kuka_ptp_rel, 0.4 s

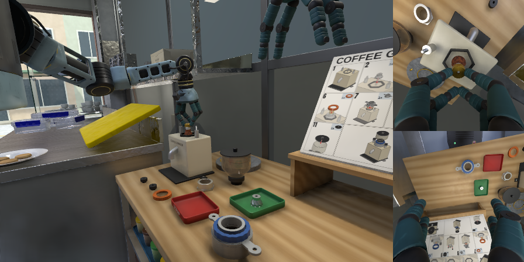R joints 98 12 -74 57 -93 109 136, 564 -78 389, 0 0 -100, 0 100 0, 112, tips 19 -66 131, 19 66 131, -19 66 131, -19 -66 131. L joints 54 54 -41 73 -118 97 139, 543 445 201, 7 5 -100, -66 75 0, 17, tips 18 17 131, 19 -17 131, -19 -6 127, -19 6 127. Torso joints 738. Base. Camera 256 -387 324, 35 92 -18, 93 -36 -6

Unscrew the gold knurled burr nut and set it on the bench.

L: PTP_REL {A1 0.62, A2 0.50, A3 -1.33, A4 0.23, A5 1.93, A6 -1.51, A7 -17.20}
L: GRIP(18.8)
L: SET_thumb({thumb_x -0.8, thumb_y 16.5, thumb_z 5.6})
L: SET_index({index_x 0.0, index_y -24.6, index_z 10.0})
L: SET_middle({middle_x 0.0, middle_y -10.7, middle_z 4.7})
L: SET_ring({ring_x 0.0, ring_y 10.4, ring_z 4.5})
